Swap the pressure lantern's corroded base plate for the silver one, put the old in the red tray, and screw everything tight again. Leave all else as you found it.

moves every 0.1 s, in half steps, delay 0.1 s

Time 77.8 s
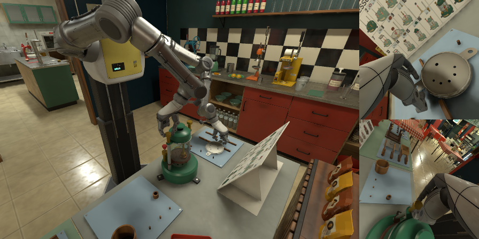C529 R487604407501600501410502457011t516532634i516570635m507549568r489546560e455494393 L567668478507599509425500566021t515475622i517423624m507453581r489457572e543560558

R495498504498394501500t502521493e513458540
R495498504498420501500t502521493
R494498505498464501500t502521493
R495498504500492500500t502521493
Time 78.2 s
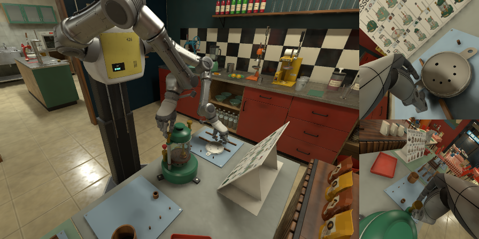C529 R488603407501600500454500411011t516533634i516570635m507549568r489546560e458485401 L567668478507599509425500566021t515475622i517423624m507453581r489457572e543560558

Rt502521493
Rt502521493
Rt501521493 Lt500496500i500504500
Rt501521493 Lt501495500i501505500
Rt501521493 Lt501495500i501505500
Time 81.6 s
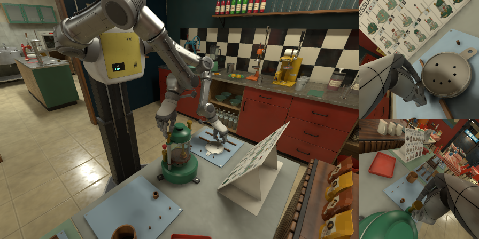C529 R488603407501600500447500415013t515531634i517572635m507549568r489546560e458486400 L567667478510599510426500567006t517465623i518433624m507453573r489456565e543560558

R498500501500582500500t500499500i500500499 L495482496507500492500
R498500501502596499500t499496500i500503500 L495482496507500492500t501491497i501508497m500500497r500499498
R497500500502602499500i500504500e482544461 L492482493510500493500
R498498497503602500500 L492480493513500490500t501491497m500499497r500499498
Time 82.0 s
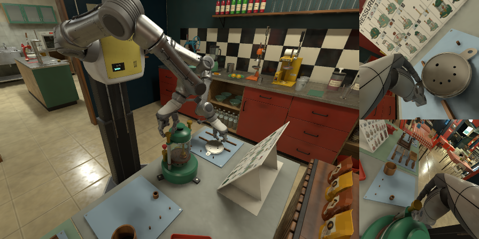C529 R487603408501600500408501461016t515529634i517574635m507549568r489546560e456493394 L566664477515598515426501567006t517465622i518433624m507452571r489454563e544558556

R499498498503604500500t500498500i500501500m500499505r500498504 L492478493511498489500
R496498498502604499500m500499506r500499506 L492478493511500489500
R496500498502602499500i499500500m500500506r500500507e450522445 L490478493513500490500
R496500498503602498500t500499500m500500506r500499506 L496480495513500490500
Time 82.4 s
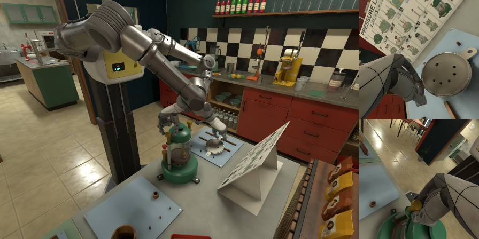C529 R488603407500600499411500546020t515526634i517576635m507548573r489545565e446501381 L565659476523594525426501567006t517465622i518433624m507451568r489453561e545557550

R496498498503604498500m500500506r500499505 L516484505510500493500e508488481
R496498498502604499500m500499504r500498504 L535488513506500495500e510482493
R497498500502602499500m500500502 L550492519
R496498501500602497500m500500502 L556496523
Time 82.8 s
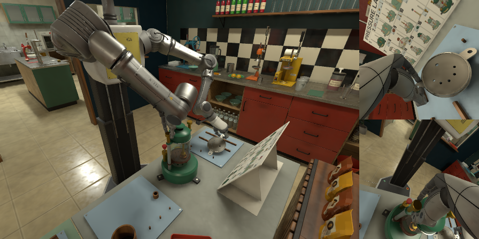C529 R488604407500600500461500592020t514525634i516576635m507547579r489544570e435502372 L569656477527591530426500567006t517465622i518433624m507451568r489453561e547555549

R496498501502604496500e417488458 L556496523
R494498499502604496500 L553498523
R494498499500604497500 L543502520495500504500
R494498499500602497500 L531510517490500507500
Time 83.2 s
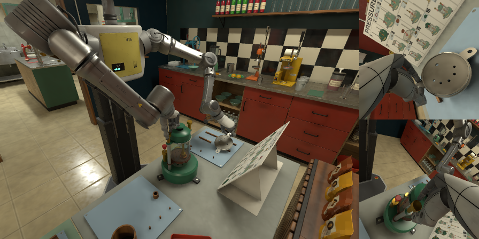C529 R488604407500600500538500592020t514525634i516576635m507547580r489543571e418498363 L582657482527591531426500567006t517465622i518433624m507451568r489453561e547552552

R496496501500602497500 L520514513489500509500
R497496502500604497500 L509516508489500509500e496504508
R497498502500602497500 L503514508489500509500e495506506
R496498501498602497500e512526499 L503514508489500509500e495508509
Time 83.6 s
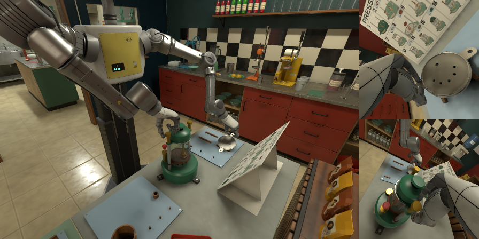C529 R488603407499600501593500537021t514525634i516576635m507547580r489543571e410495361 L587660484521595524426500567006t517465623i518433624m507451568r489453561e547553555

R494498502497602500500 L502512506489500509500
R494500502497602500500 L501508504490500507500
R497498502497602500500e574532527 L501506504490500507500
R495498504497602500500e586522537 L502508506490500507500
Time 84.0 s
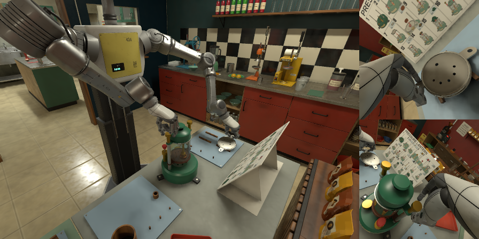C529 R488604407500600502592500461021t514525634i516576635m507547580r489543571e416501362 L588663485515598516426500567006t517465623i518433624m507451568r489453561e546554558

R495498504496604501500 L502508506490500507500
R496496505496590501500e575524541 L501508504490500507500
R495496504497550502500 L500506503490500507500
L500504503490500507500t500491497r500500499
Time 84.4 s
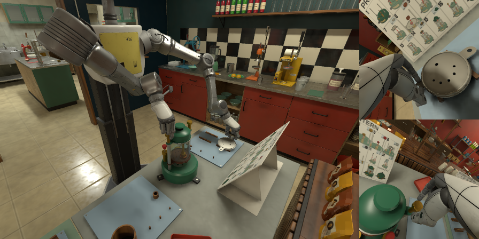C529 R487604407502600502540501409021t514525634i516576635m507547580r489543571e431506369 L588666486509599509426500567006t517465623i518433624m507451568r489453561e544556561

L498504501492500506500t500491497
R496498501 L498504501495500504500t500491497
L498502501495500504500t500491497
L498504501495500504500t500491497
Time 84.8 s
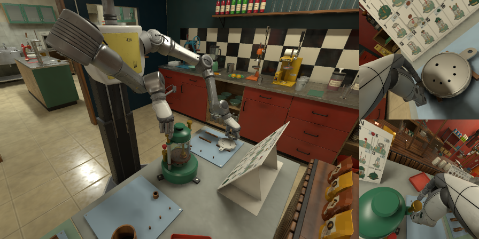C529 R487603407501600501535500406021t514525634i516576635m507547580r489543571e433506370 L588667486504600504426500567006t517465623i518433624m507451568r489453560e543558562

L498504501495500504500t500491497
L498502501t500491497
L496500501498500501500t500491496
Lt500491496
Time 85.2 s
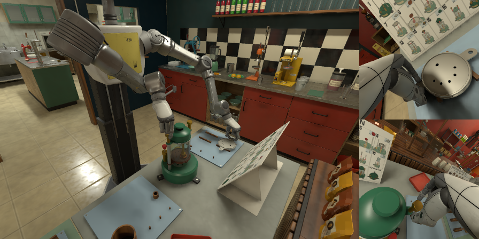C529 R487603407500600500535500406021t514525634i516576635m507547580r489543571e434506370 L589668486501600500426501567006t517465623i518433624m507451568r489453560e542560563

Lt500491497
Lt500491497
Rt500502500i500498500 Lt500491497
Rt501504500i500495500 Lt500491497
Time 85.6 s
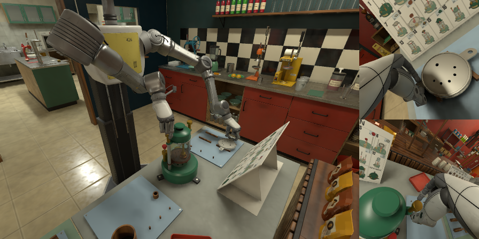C529 R487603407500600500535500406021t514525634i516576635m507547580r489543571e434506370 L588668486501600500426501567006t517465623i518433624m507451568r489453560e541560564

R497498500 Lt500491497
Rt501504500i500495500 Lt500491497
Rt501503500i500495500 Lt500491496
Rt501503500i500499500 Lt500491496
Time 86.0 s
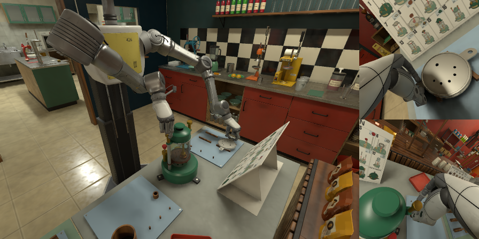C529 R487603407500600500535500406014t515529634i517572636m507547580r489543571e433506370 L588668486501600500426501567006t517465623i518433624m507451568r489453560e541560564

Rt500501500i500497499 Lt500491496
Rt501510498i502488497m500500498r500501498 Lt500491497
Rt502518495i503480494m500500496r500500497 Lt500491497
Rt502522493i504477492r500500497 Lt500491497
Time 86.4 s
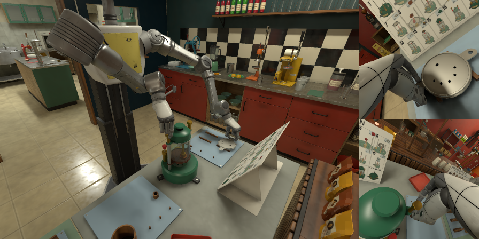C529 R487603407500600500535500406012t515531634i517570635m507547579r489544570e433506370 L588668486501600500426501567006t517465623i518433624m507451568r489453560e541560564

R497498500499494498500t502521493m500500497r500500497 Lt500491496
R497498500499474498500t502522493i503477492m500500497r500500497 Lt500491496
R498498501500448500500t502522493m500500497r500500497e468486482 Lt500491496
R500498500500422500500t502522493m500500497r500501497 L497500500t500491497
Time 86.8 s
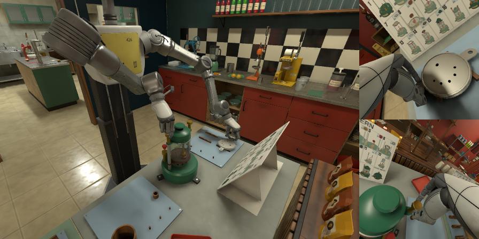C529 R487603407501600500548500412011t515532634i517569635m507547575r489543566e432506369 L588668486501600500426501567007t517465622i518433624m507451568r489453560e541560564

R499498498502402499500t502522493m500500497r500501497e425478465 Lt500491497
R497498500502396499500t502522492i504478492m500500497r500501497 Lt500491497
R497498500500394497500t502522492m500500497r500501497e422478471 Lt500491496
R499498498500392497500t502523492m500500497 Lt500491496
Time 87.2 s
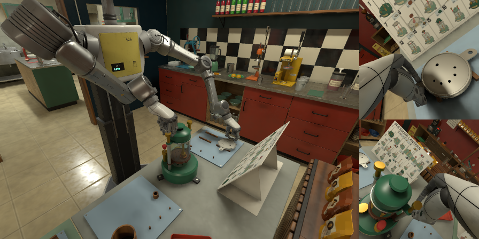C529 R487603407500600500594500466011t515531634i517569635m507548571r489545563e418501363 L588668486501600500426501567007t517465622i518433624m507451568r489453560e541560563

R500498500502394499500t502523492m500501497r500501498 Lt500491497
R500498500502394499500t502523493r500502499 Lt500490497
R500498500502392499500t502523493 Lt500490497
R500498500501394502500t502523493i503479493 Lt500491497
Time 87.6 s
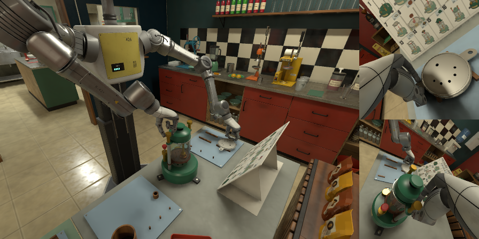C529 R487603407501600499589499546012t515531634i517568635m507549568r489546560e409497360 L588668486501600500426501567007t517465622i518433624m507451568r489453560e541560563

R500498500501396502500t502524493e551508517 Lt500491496
R500498500501396502500t502523493 Lt500491496
R500498500500394500500t502523492 Lt500491496
R501498502500394500500t502523492i503478492 Lt500490497
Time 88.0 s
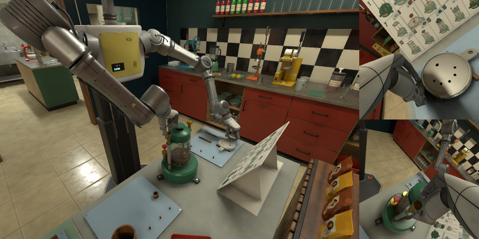C529 R487603407501600500529500596011t515531634i517569636m507549568r489547560e418497363 L588668486501600500426501567007t517465622i518434624m507451568r489453560e541560563

R501498502498394501500t502523493 Lt500490497
R501498502498394501500t502522493e585528548 Lt500490497
R502498503497394502500t502522493 Lt500491497
R501498502497394502500t502523493 Lt500491497
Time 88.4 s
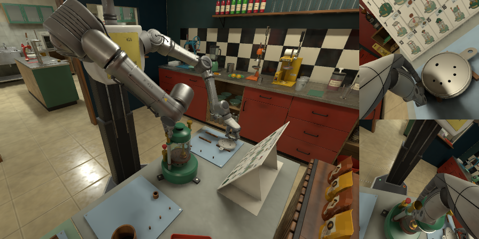C529 R487603407502600501451500587011t515532634i516569636m507549568r489547560e434501371 L588668486501600500426501567007t517465622i518433624m507451568r489453560e541560563

R500498503498394501500t502523493 Lt500491497
R501498504497394500500t502522493 Lt500490497
R501498504497394500500t502523492 Lt500490497
R498498504497394500500t502522493e550474562 Lt500490497
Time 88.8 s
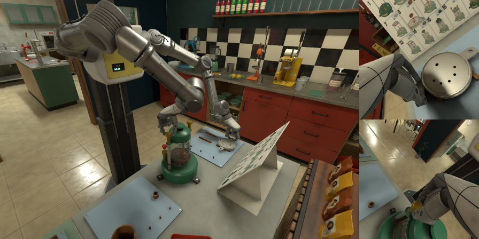C529 R487603407501600501403501524011t515532634i516569636m507549568r489547560e448500383 L588668486501600500426501567007t517465623i518433624m507451568r489453560e541560563

R498498504497394500500t502522493 Lt500491496
R498498504497394500500t502522493 Lt500491496
R498498504497394500500t502522493 Lt500491496
R498498504497394500500t502522493e517456542 Lt500490497
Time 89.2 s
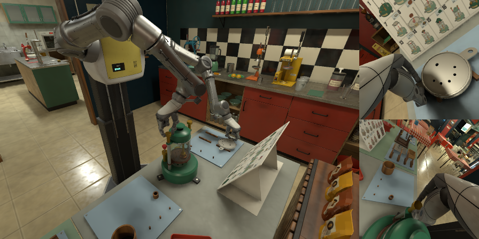C529 R487603407501600501416501446011t515532634i516569636m507549568r489547560e456493394 L588669486501600500426501567007t517465622i518434624m507451568r489453560e541560563

R498498504497408500500t502522493 Lt500490497i501507498
R498498504500448500500t502522493 Lt500490497
Rt502522492 Lt500490496
Rt502522493 Lt500491496
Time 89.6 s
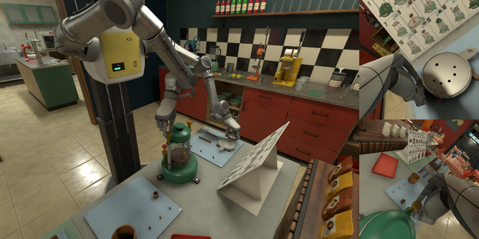C529 R487603407500600500455500411011t515532634i516569636m507549568r489547560e457485400 L588668486501600500426501567006t517465623i518433624m507451568r489453560e541560563

Rt502522493 Lt500491496
Rt502522493 Lt500491496
Rt501520494i503480493 Lt500491497
R497500502500506500500t500509498i501491498 Lt500496499i500503499
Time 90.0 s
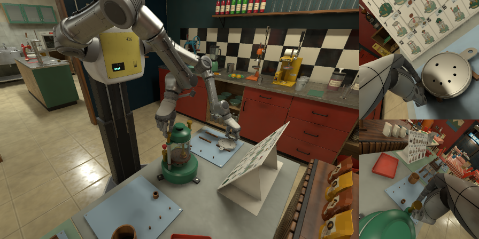C529 R487603407500600500455500411011t515532634i516569636m507549568r489547560e458485400 L588668486501600500426501567007t517465622i518434624m507451568r489453560e541560563

R497500502500514500500t500499500i500499500 Lt500501500i500499500
R497498502502534499500i500501500
R497500502502554499500t500499500 L497498500
R498500501500574500500t500499500i500500499 Lt500502500i500498500
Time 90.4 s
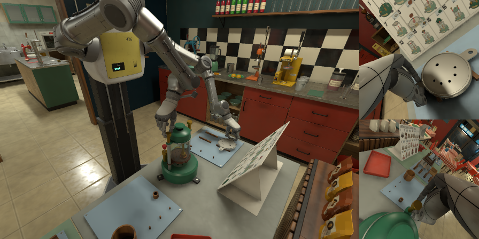C529 R487603407501600500438501421014t515531634i516572636m507549568r489547560e457487399 L588668486501600500426501567008t517466622i518433624m507451568r489453560e541560563

R497500500500590500500t500498500i500500499 Lt500503500i500497500
R497500500502600499500t499495500i500504500m500500502r500499502e486544465 L497496500t499506500i499494500m500501502r500501502
R499498498502604499500i500505500m500499506r500498505 Lt499508500i499492500m500501506r500502505
R499498498503604500500m500498508r500499506 L497478500m500502508r500503507
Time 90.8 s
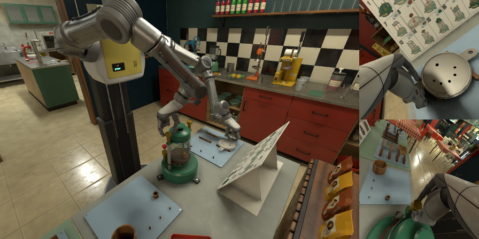C529 R488603408501600499402501479018t515527634i516575636m507548569r489546561e456495393 L588668486501600500426501567014t516470622i518428624m507452569r489454561e541560563

R496500498504602499500i500501500m499499508r500499506 L497458502m500501508r500502507
R495500496502602499500i500499500m499500506r500499505e454524447 L493436500500512500500m500500506r500501506
R495498496502602499500m500500502r500498504 L486418498500528500500
R494498499502602499500m500500502r500499503 L479422499501550502500m500500502
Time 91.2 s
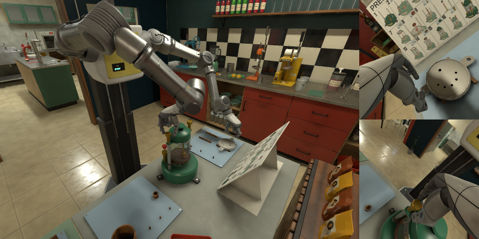C529 R488603407500600500422500563021t514525634i516577636m507547578r489544569e444501379 L587656486502600500433501574021t515475622i517423624m507453579r489457570e545548568

R494500499502602499500m500500502r500499502 L469438496501572502500r500500501
R496500498503604498500e423500446 L466446496501582502500
R496498498502604496500 L465450497500584503500
R496498498500604497500 L465450497500584503500e514466476
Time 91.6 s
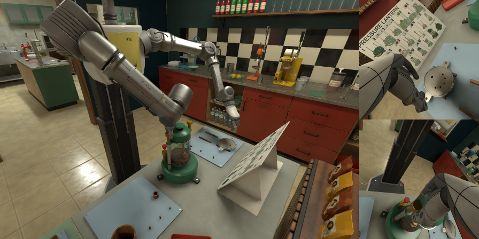C529 R488603407500600500480500598020t514525634i516577636m507547580r489543571e432501370 L582645485502600500477500597021t515475622i517423624m507453580r489457571e547538568

R496498498503604498500 L465448497500586503500
R494498499502602496500 L464450500502586503500
R494498499500604497500 L465450497502584503500
R496496501500604497500 L466450496502584503500
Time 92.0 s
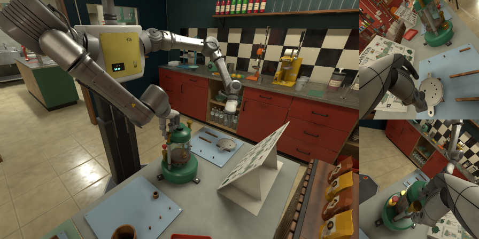C529 R488603407500600500555500583020t514525634i516577636m507547580r489543571e416498362 L574634484502600499540500592021t515475622i517423624m507453580r489457571e550530564

R496498501500602497500 L466450496502586503500
R496498501500604497500 L465450494502586503500
R494498502500604497500 L464450495502584503500
R493498500499602498500e522526503 L465450497503584500500
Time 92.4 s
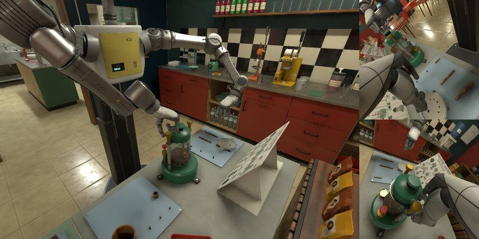C529 R488603407500600502598500519020t514525634i516577636m507547580r489543571e411494361 L567624483501600499587500550021t515475622i517423624m507453580r489457571e553525554

R493498500497602500500 L465450494503586500500
R494498502497604500500e567530522 L464450492504586502500e507468427
R494498502496604501500 L465450494504584502500
R495498504496602501500e586526540 L465450494503584500500
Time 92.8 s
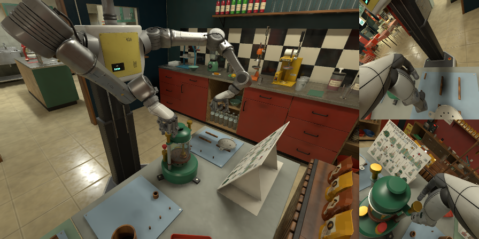C529 R488603407501600502582501443021t514525634i516577636m507547580r489543571e418500363 L560613482500600498599499488021t515475622i517423624m507453580r489457571e555518542

R496498505497600502500e587520547 L464448495503586500500
R496496505497572502500 L464448495504586499500
R494496505496530501500 L464450495504584499500
R493498500 L462448494503584500500
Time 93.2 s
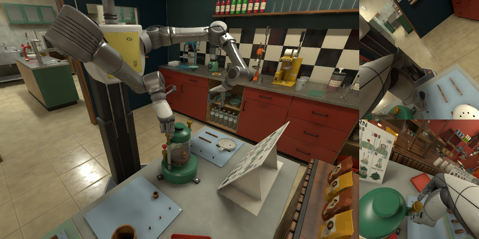C529 R488603407501600502535501406021t514525634i516577636m507547580r489543571e433504370 L553603482500600499572499431021t515475622i517423624m507453580r489457571e555508532

L461448492503584500500
L465452494503578498500
L470458498503570498500e488458464
L479468499503554500500
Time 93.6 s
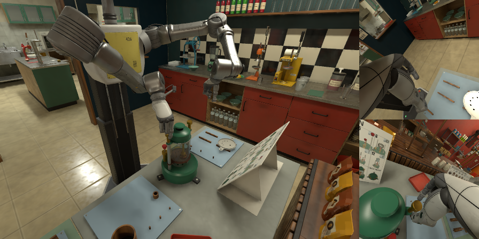C529 R487603407501600500534500406021t514525634i516577636m507547580r489543571e434505371 L545593480500600499520499402021t515475622i517423624m507453580r489457571e553499526

L483478498503536500500
L490488497502518499500
L494494499500506500500
hold
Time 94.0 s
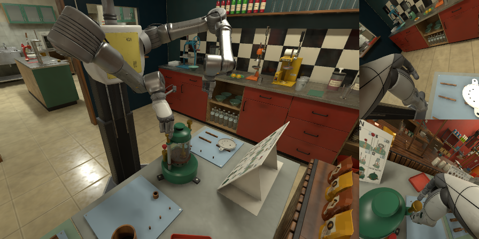C529 R487603407501600500535500406021t514525634i516577636m507547580r489543571e434505371 L543589480500600500497500400021t515475622i517423624m507453580r489457571e551493523

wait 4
L496498501
hold
hold
Ri500498500
Rt501504500i500495500
Rt501505500i500494500
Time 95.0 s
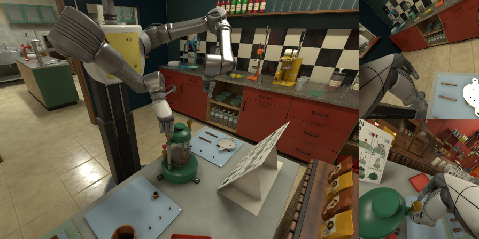C529 R487603407501600500535500406020t514525634i516577636m507547580r489543571e434505371 L543589480500600500497500400021t515475622i517423624m507453580r489457571e551493523

Ri500494500
Rt500504500i500494500
Rt501504500i501494500
Rt500504499i501493498
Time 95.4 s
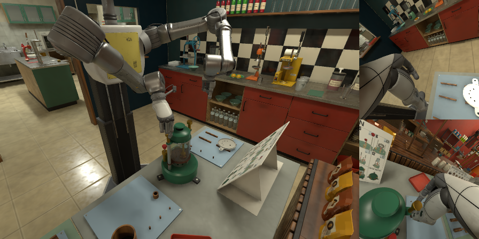C529 R487603407501600500535500406013t515530634i516570636m507547580r489543571e434505371 L543589480500600500497500400021t515475622i517423624m507453580r489457571e551493523

Rt501513496i502485495m500500497r500500497
Rt502521493i503478492
R498498501500484500500t502522493i504478492m500500496r500500497
R498498501500462500500t502523493i504477492m500500497r500500497
R498496501500434500500t502522493m500500497r500500497e455484474
R498496501500410500500t502522493m500500497r500500497e432478464
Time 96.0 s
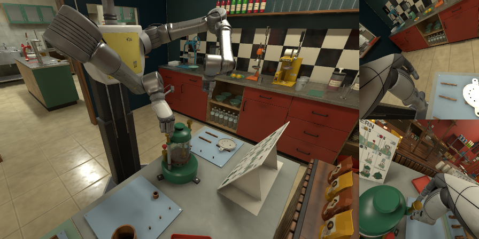C529 R487603407500600500547500412011t515531634i517569636m507547576r489543568e432504369 L543589480500600500497500400021t515475622i517423624m507453580r489457571e551493523

R498496501500398497500t502522493m500500497r500501497e422474464
R498496501500394497500t502522493m500500497r500501497
R500496500502394499500t502523493m500500497r500501497
R500496500502394499500t502523493m500500497r500501497e444482483
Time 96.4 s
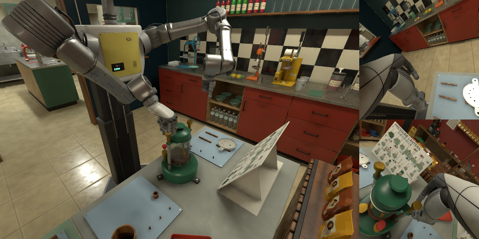C529 R487603407500600499594499467011t515531634i517568636m507547572r489544564e417499362 L543589480500600500497500400021t515475622i517423624m507453580r489457571e551493523

R500496500502394499500t502523493m500500497
R500496500502394499500t502523492m500501498r500501499
R500496500503394500500t502523493m500501498r500502499
R500496500501394502500t502523493m500501499
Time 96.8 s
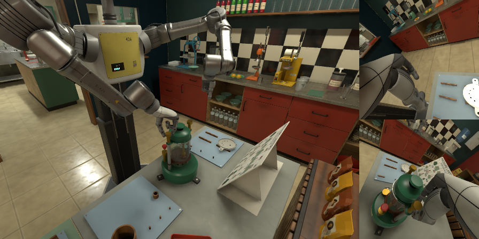C529 R487603407501600499589499545011t515531634i517568636m507547569r489545561e409495360 L543589480500600500497500400021t515475622i517423624m507453580r489457571e551493523

R501496502500394500500t502523493
R501496502500394500500t502522493
R501496502501396502500t502523492
R501496502500396503500t502522492
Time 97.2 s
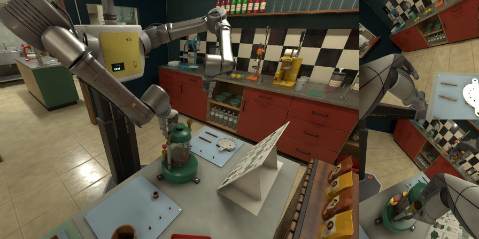C529 R487603407502600500528500596011t515531634i517569636m507548568r489547560e420497364 L543589480500600500497500400021t515475622i517423624m507453580r489457571e551493523

R501496502498394501500t502522492
R500496503498394501500t502522493e581528549
R500496503497394500500t502522493
R500496503496396501500t502522493
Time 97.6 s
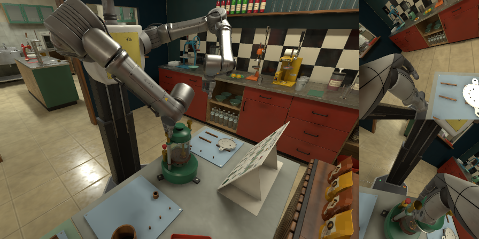C529 R487603407502600501450500587011t515532634i517569636m507548568r489547560e436501373 L543589480500600500497500400021t515475622i517423624m507453580r489457571e551493523

R501496504496396501500t502522493
R501496504496394501500t502522493
R500496503496394501500t502522493
R500496503497394500500t502522493
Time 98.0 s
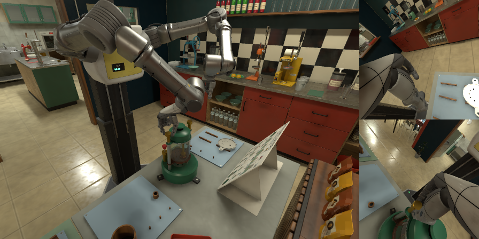C529 R487603407501600501401501514011t515531634i517569636m507548568r489547560e452498387 L543589480500600500497500400021t515475622i517423624m507453580r489457571e551493523

R500496503497394500500t502522493e536466553
R500496503497394500500t502522493
R498496504497394500500t502522493
R498496504497396500500t502522493
